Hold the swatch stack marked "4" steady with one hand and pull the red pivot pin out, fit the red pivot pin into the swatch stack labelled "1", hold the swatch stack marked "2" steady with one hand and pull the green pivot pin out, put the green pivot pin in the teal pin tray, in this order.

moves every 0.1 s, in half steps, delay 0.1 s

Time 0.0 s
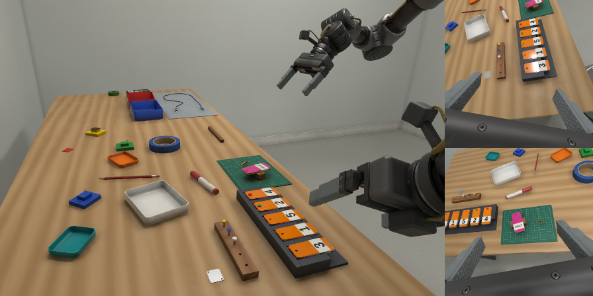C522 R552551494436567463454504589110e639521563 L546563350470567568594534508110e618477291

hold
B501500495
B504500483
B508500465
R499502504 L497500505 B512499450
L495502507 B514499439
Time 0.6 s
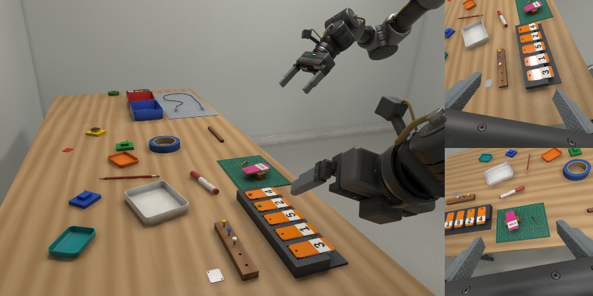C522 R555551503433567468460504592110e644521565 L539562359474566570594535501110e610477294

B515499433
R500500502 L499500504 B516499433
B515499436
L502498498 B513499444
B510500458
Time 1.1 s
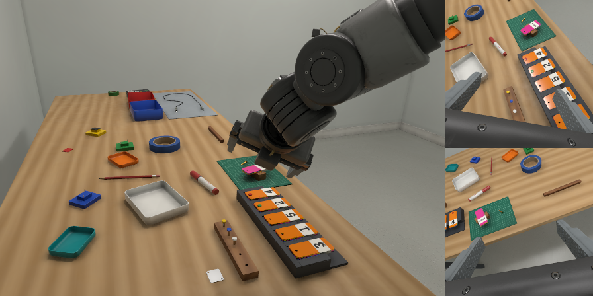C522 R567551531428567484483504598110e669521570 L517563396492567574592534479110e571477315

B506500474
L503500495
R501498494 L503498493
L503498493
hold
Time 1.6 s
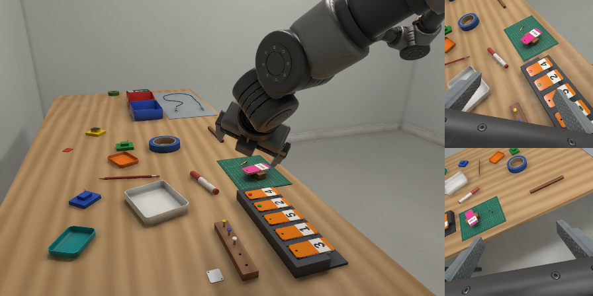C522 R572551538427567489489505599110e678521570 L513563406497567574590534473110e559477325

hold
hold
hold
hold
R499500494500500500460 L500500500500496498460
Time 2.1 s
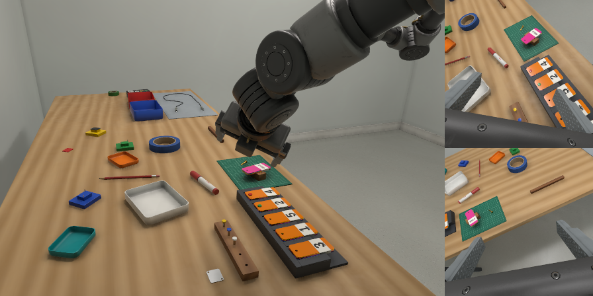C522 R572551538427567489489504599110e678521570 L513563406497567575590534473110e560477324

R496502491500500500460 L501502504499492496460
R493506483500498500460 L500506508497484493460
R491510475 L498508511496476491460
R487512462502498500460 L499510515495468487460
R485514452502498498466 L501512516495464485472
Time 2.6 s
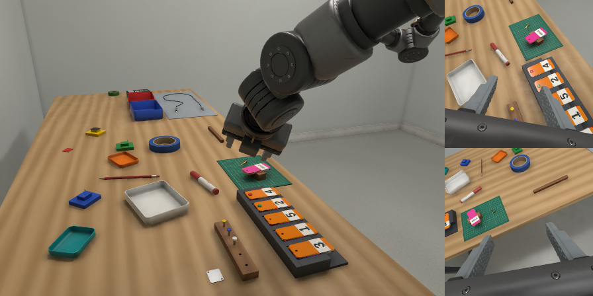C522 R570552535427567488488504599080e676523568 L513563407493568573594530481064e560477324

R481518441502496498500 L499514516493462483500
R478522437 L499514516493462483500
R475524433500494500500 L499514518493462483500
R475522433502494500500 L501514516495462483500
R477522431502494498500 L501514516495462483500
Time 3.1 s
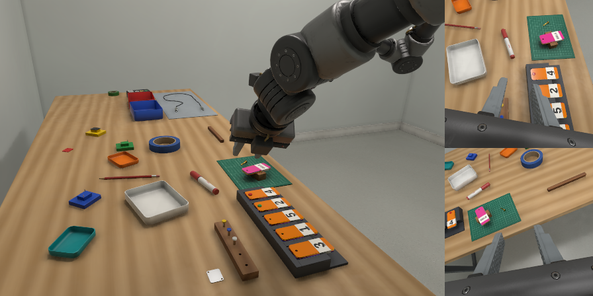C522 R566557521428568487486504599046e667532560 L513567411481574565598516510036e560480325

R477520431 L501512516493462483500
R477522431500496498500 L501514516493462483500
R475522432500496500500e475542432 L501514516493462483500
R477522431502494500500e480540428 L503514516493462483500
R477522431 L503512516493462483500
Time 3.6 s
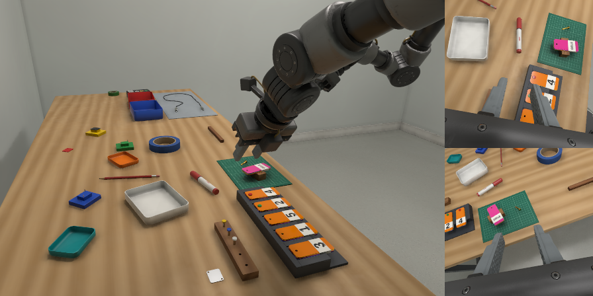C522 R559563503430569485481503598046e659541547 L513571415473581552590503543036e558482330

R477522431502496500500 L503512516493462483500
R477524431502496498500 L503514516493462483500
R477522431502496498500 L503514516493462483500
R475522432500496500500 L503514516493462483500
R477522431500494500500 L503514516493462483500
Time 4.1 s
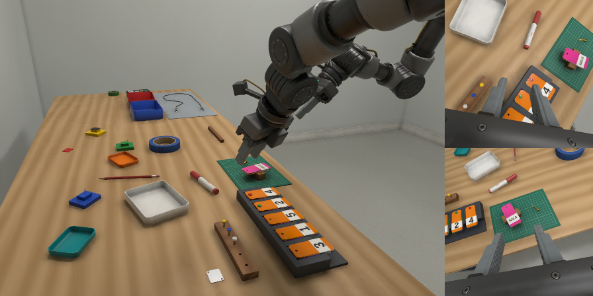C522 R553568486431571483478502597046e655549531 L514574419470587538571494570036e555484339

R477522433 L503514516493462483500e485502552
R477520433502496500500 L505512515495462483500e486502556
R477522433502496500500 L505514515493462483500
R475520433502494500500e464500470 L505512515493462483500
R477522431e460500469 L505514517493462483500
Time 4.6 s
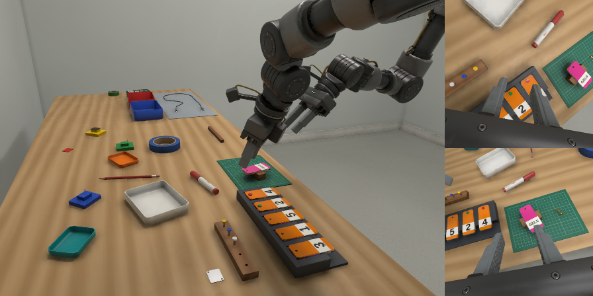C522 R548574470432571481474501597046e649550523 L515577423473593524545490589036e552485351

R477522431500496498500e448492481 L505512517495462483500
R477522431502496498500e442488487 L507514517492462481500
R476522435502496500500 L507512515492462481500
R477522431500494500500 L505512517493462483500
R477522433500494498500 L507512515493462483500
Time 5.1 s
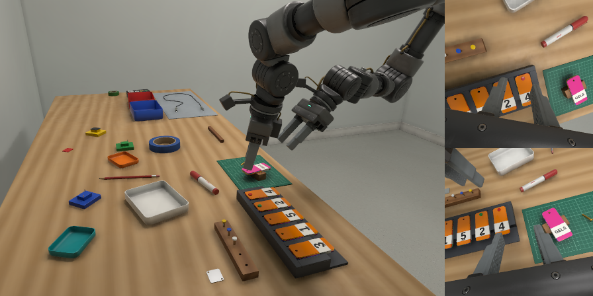C522 R542580453434572480471500596046e636549517 L516580427482598512512490599036e550488365

R477522435 L507512517493462483500
R477526443502496500500 L507512517493462483500
R479534455e461486477 L507514517493464483500
R480538471e468488484 L507518517493466485500
R483542483 L507524515495468487500
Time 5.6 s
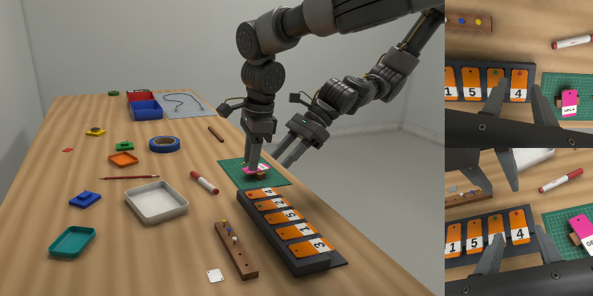C522 R536586439435573478467499595046e627546508 L518584430494600503480496598036e552490381

R486538490 L504540511496478491500
R489532494 L503554506497488494500
R491522496 L502554502
R495516497 L500538500
R498508498 L498520500
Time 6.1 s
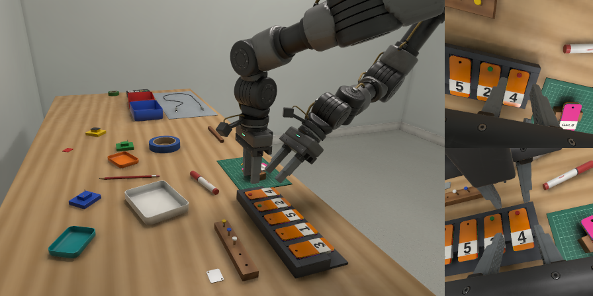C522 R533594437435573478467500595046e623545504 L519594432500600500467500594036e557496395

hold
hold
hold
R494506499 L500502500500500500486
R487516496500498498500 L500506500
R476528490 L502514500
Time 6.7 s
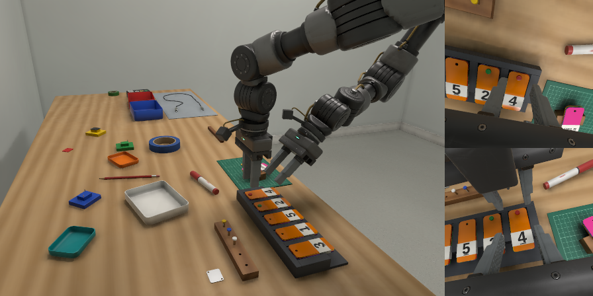C522 R532595437435573478467500594046e623545503 L519596432500600500467500594036e558498397

R469536488 L502520500
R473536489 L502522500
R480530494 L502522500
R489520496 L500516502
R493510497 L500510502
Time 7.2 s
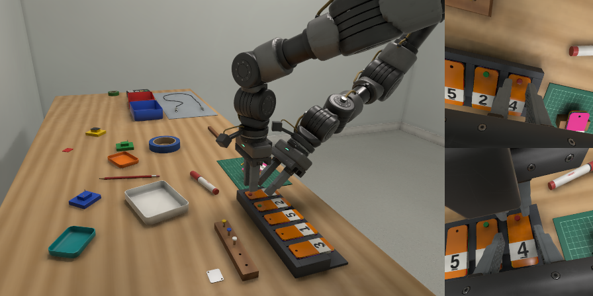C522 R526603435436573477466500594046e618543497 L519600432500600500467500594022e561500401

R498504498
L502502500
hold
R500500500500500500460
R500500500500500500460
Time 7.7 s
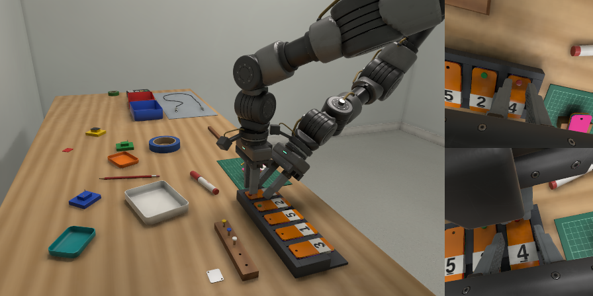C522 R525604435436573477466500594046e617542496 L519602433500600500467500594022e562501403

R500500500500500500460 L500500500
R502500500500500500461
hold
hold
hold
hold
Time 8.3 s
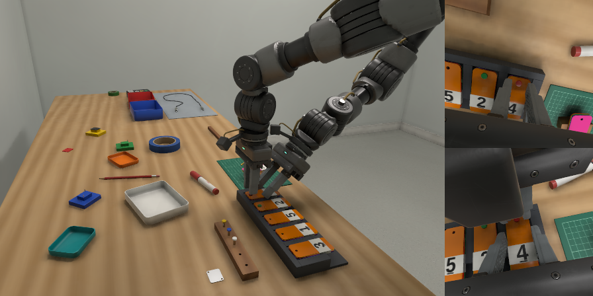C522 R526604435436573477467500594038e617542496 L519602432500600500467500594022e562501403

R500502500 L502508500
R500506500 L502514500
R500508500 L504518501502500500500
R500510500 L500514502
L498510500e505504505
L496506501e500500502
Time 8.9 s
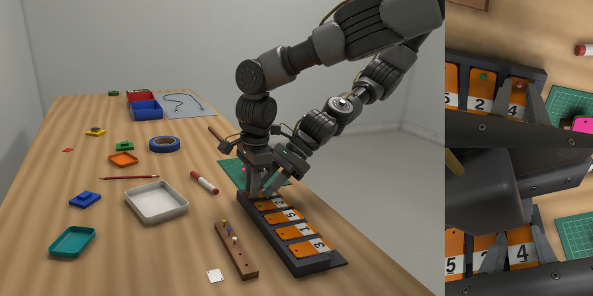C522 R526604435435573477467500594038e617542496 L520604433500600500467500594022e564503406

Le499498496
L498502500
hold
L500502500500500500478
hold
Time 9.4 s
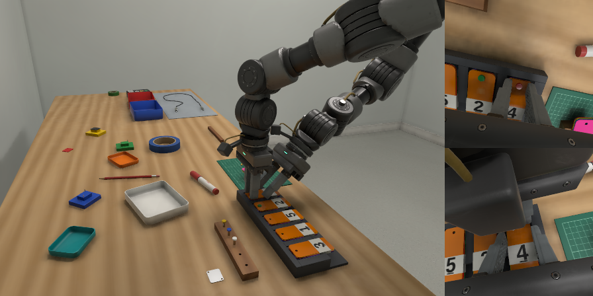C522 R526604435435573477467500594038e617542496 L520605433500600500467500594022e565503407

hold
hold
L498500498
L498498498e500500500
L498494498e499500496
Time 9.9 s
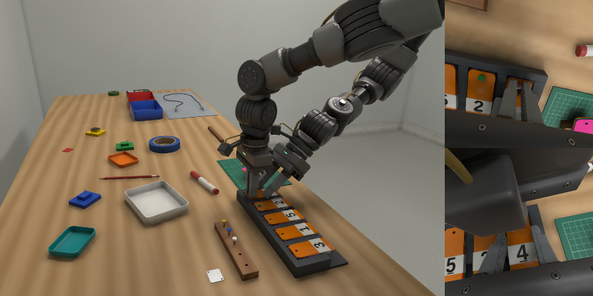C522 R526604435435573477467500594038e617542496 L520605433500600500467500594008e564503406

L500488498e488496482
L498478498
L498468498500500500500
L498460498
L498464500
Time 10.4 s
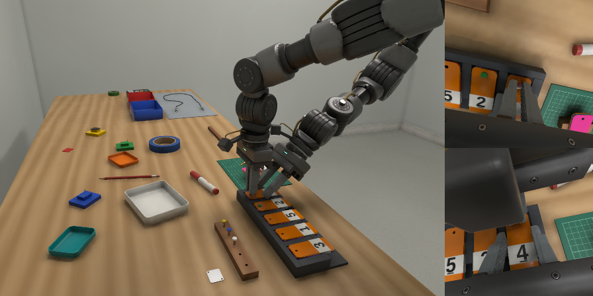C522 R526604435435573477466500594038e617542496 L520601433500600500467500594008e561501400

L500476500
L500488502
hold
hold
hold
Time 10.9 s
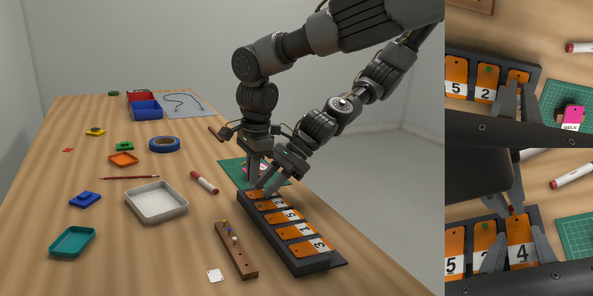C522 R526604435435573477466500594038e617542496 L520596433500600500467500594008e558498395

hold
hold
L498502498
hold
hold
L498502500
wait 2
R500506502500500498510 L505500483
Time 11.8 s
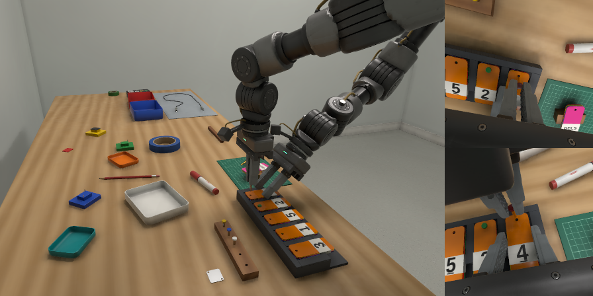C522 R526604435435573477466500594038e617542496 L519596433500600500467500594008e558499395

R500502502500500498508 L511498463
L521494431
L531492407
L536494389
L539498385
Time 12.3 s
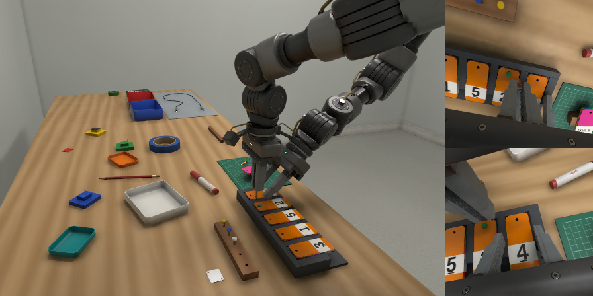C522 R526604435436573477466500594045e617542496 L523595421499600500467500594008e555499377

L540502387
R500500502 L537508395
R507488505 L527512419
R518476507 L519516448
R524466508e523514522 L510514476
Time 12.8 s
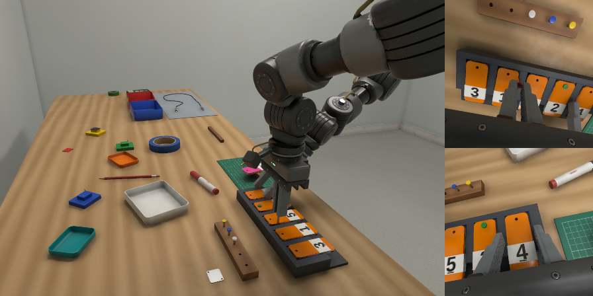C522 R526604435436573477466500594046e618542497 L532596396500600501467499594008e558500348

R524468510 L503510493
R516480507 L500506500
hold
hold
R500500498
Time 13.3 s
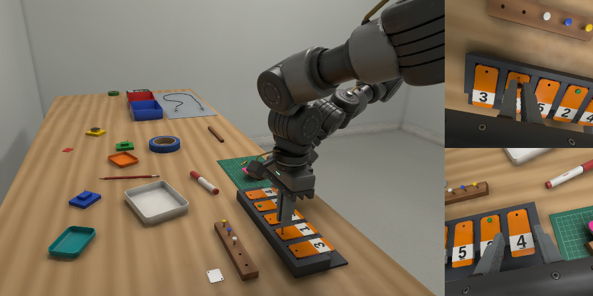C522 R530598437436573477466501594046e622544501 L533598393500600500467500594008e559501345

hold
hold
hold
L502498502
hold
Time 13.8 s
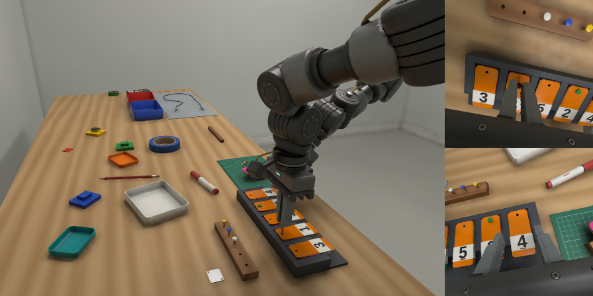C522 R530598436436573477466501594046e622544501 L533598393500600500467500594008e559501345

hold
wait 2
L502502502
L502506502
L502508500
L500508500
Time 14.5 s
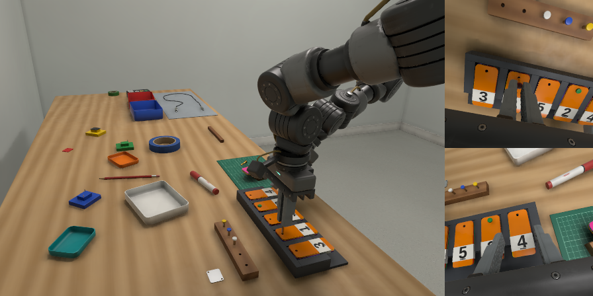C522 R530598436436573477466500594046e622544501 L533598393500600500467500594008e559502346

L500506500
hold
hold
hold
L500504500
L500508500
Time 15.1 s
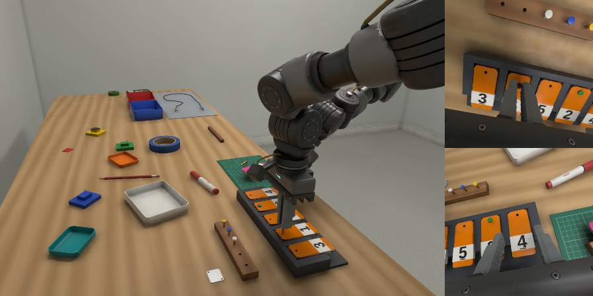C522 R530598436436573477466500594046e622544501 L533600393500600500467500594008e560502346

L500516500
L500522500
L500526500
L500524498
L500520498
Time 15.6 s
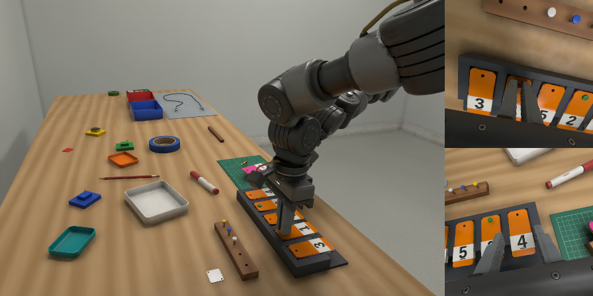C522 R530598436436573477466500594046e622544501 L533604393500600500467500594008e560504347

L500514498
L500508500
hold
hold
L500502500
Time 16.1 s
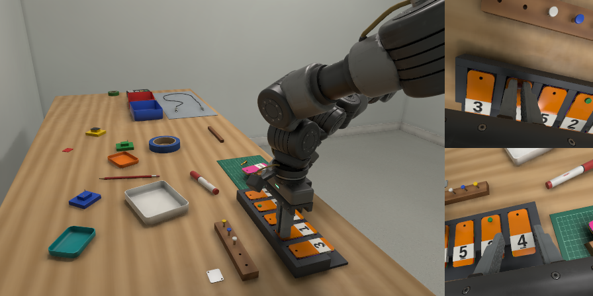C522 R531598436436573477466500594046e622544501 L533605393500600500467500594008e560505348

L502496500
L502494500
hold
hold
hold
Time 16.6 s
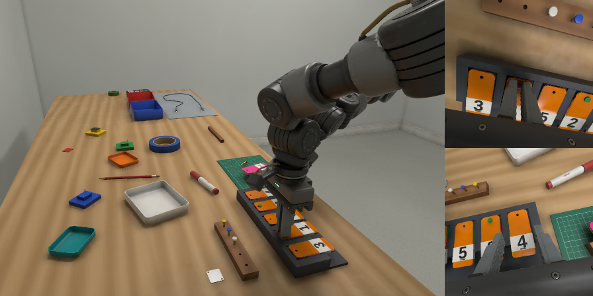C522 R530598436436573477466501594046e622544501 L533604393500600500467500594008e560505347

hold
L500502500
L500504500500500500514
hold
hold
hold
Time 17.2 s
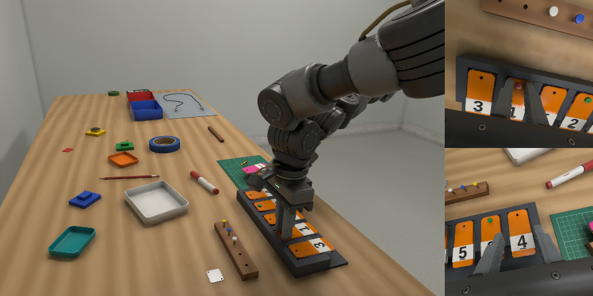C522 R530598436436573477466500594046e622544501 L533605393500600500467500594022e561505348

hold
R502500491 L500494500
R508498478 L500488500
R515498459 L500484500
R520498443 L499482504
R515504440 L491482526
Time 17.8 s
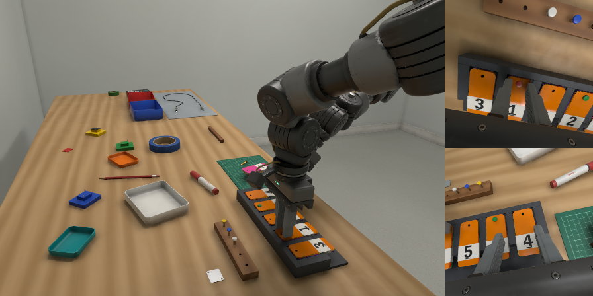C522 R532598433436573477466501594046e622544499 L533603393500600500467500594022e560504347

R507510450 L481484552
R494520469 L474492576
R485524485 L469498591
R483524495 L469504593
R487520494 L471506585
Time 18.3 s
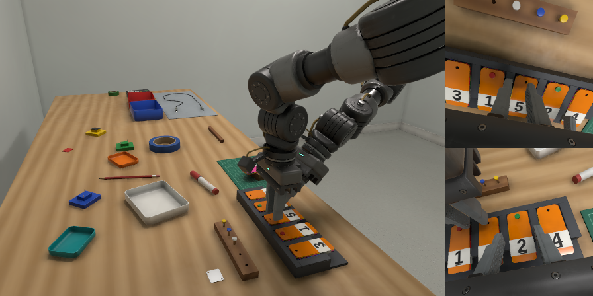C522 R533601422436573477467500594046e619543490 L529600403500600501467499594022e557503360

R493514497 L479504561
R497508496 L485502539
R500504498
L497500507
hold
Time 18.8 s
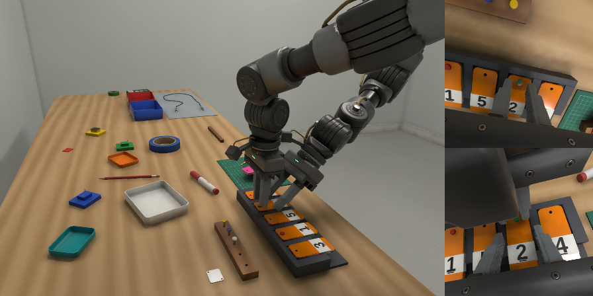C522 R530604422436573477466500594046e618542487 L524601419500600500467500594022e557503377

R500502500502500500460
R500502500502500500460
R500502500500500500460
hold
R500502502500502500490
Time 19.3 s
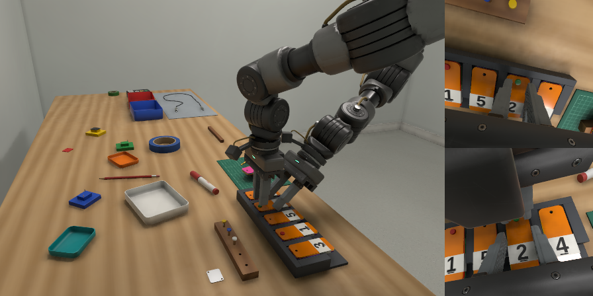C522 R530604421436573477466500594038e618541487 L524601419500600500467500594022e557503377

R500502502500500500490
R500502500500500500490
hold
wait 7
L498502498
hold
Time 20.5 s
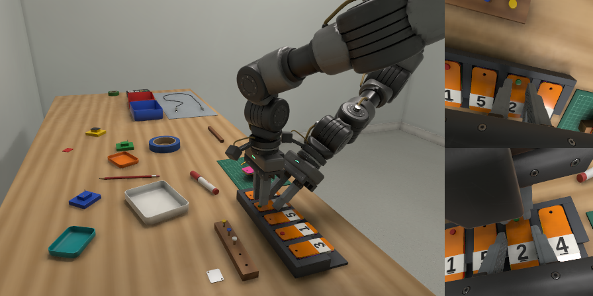C522 R530604421436573477467500594038e618542487 L524601419500600500467500594022e557503377

hold
hold
L502508500
R500506500 L502516500
R500508500 L502518500
R500510500 L498514500
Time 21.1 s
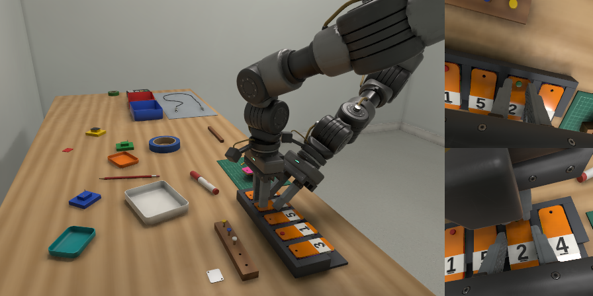C522 R530604421436573477467500594038e618542487 L524603419500600500467500594022e557504378

L498510500
hold
hold
L498502498500500500478
hold
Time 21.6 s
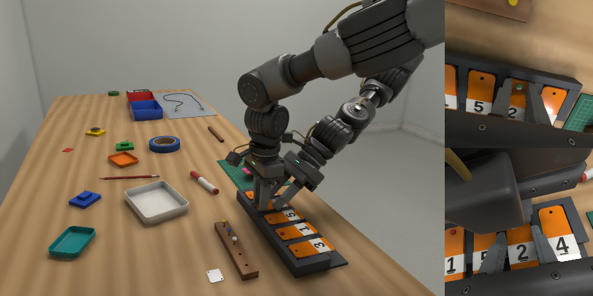C522 R530604421435573477467500594038e618541487 L524605419500600500467500594022e558505379

hold
hold
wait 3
L498498500
L498494500
L498486500
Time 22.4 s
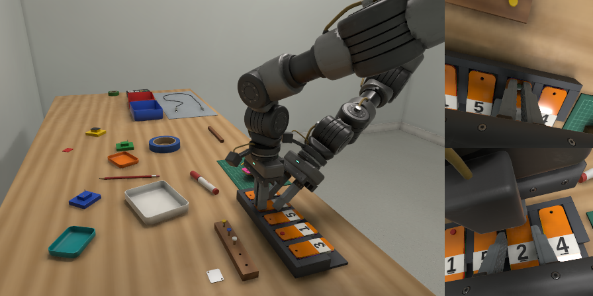C522 R530604421435573477467500594038e618542487 L524605419500600500467500594008e558505379

L498478500
L498468500
L498460500
L498466500
L500476500
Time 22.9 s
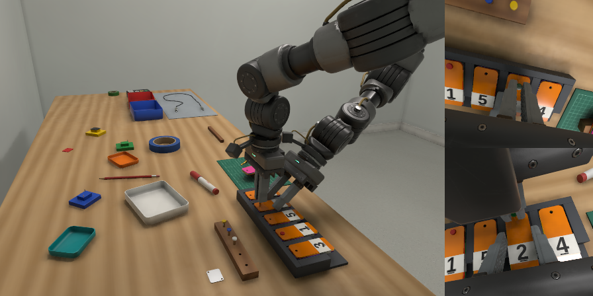C522 R530604421435573477467500594038e618541487 L524599419500600500467500594008e556502376

hold
L498496498
hold
hold
hold
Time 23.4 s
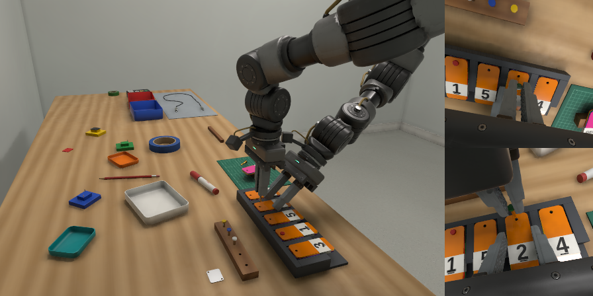C522 R530604421435573477467500594038e618542487 L524596419500600500467500594008e555501375

R498506502502500498510 L493500497498502502500
R500502502502500498508 L485496495499506506500
L472490491498510513500
L461486489497514519500
R500502498 L451482487498518523500
R502500498 L446480486497520525500
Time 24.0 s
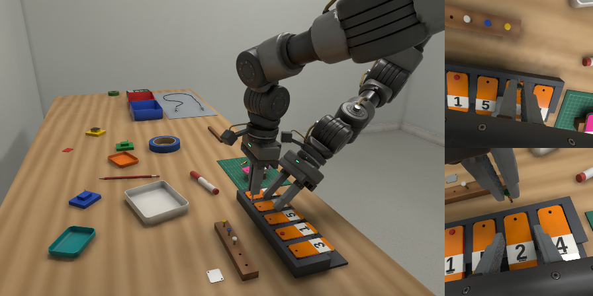C522 R530604422436573478467500594045e618542487 L518594418491600499474498597008e555499373

R506490501 L444480484497520525500
R515478503e516510517 L446482484497520525500
R525458512e525516534 L446480484499520527500
R536440520 L446478486499522527500
R538430540 L449478487497522525500
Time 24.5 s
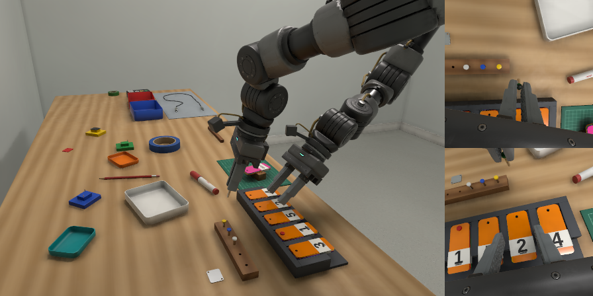C522 R534599423436573478467500594046e620543490 L505589414470595500491497600008e553495366

R537430556 L449478487497520525500
R527444558 L451480489498518523500
R517460548 L457482490498516521500
R509480525 L470488491499512516500
L480492492500508510500
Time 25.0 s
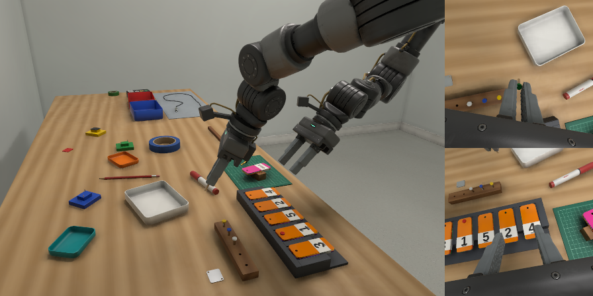C522 R541586434436573477467500594046e626546505 L494585411454589504506499600008e552492360

hold
R500500500 L496498501500502502500
hold
hold
hold
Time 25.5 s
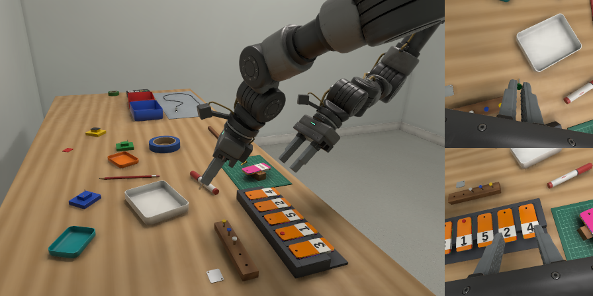C522 R541585435436573478467500594046e626546506 L491584410450586505510500599008e552492358

hold
B501500499
B505500492
B514500477
L499502504 B524499460
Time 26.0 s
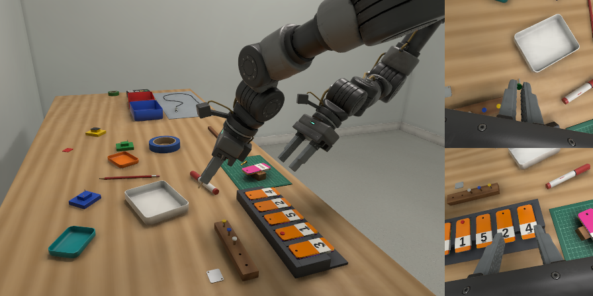C522 R540585436435573479468499595046e626546507 L490583413450586506512500599008e551492359

R495502507 B533498445
R494504509 L494506509 B539498435
B543497431
L501500504 B545497427
B543497430
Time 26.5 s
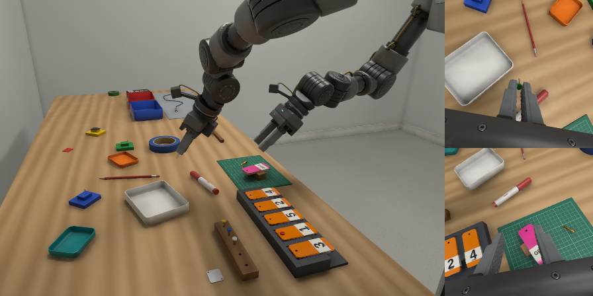C522 R525585471433574493489500599046e625546519 L471584459453587517533500594008e523492389

B539497436
L502498500 B533498447
B525499461
L501496494 B515499478
R502496491 Le498492500
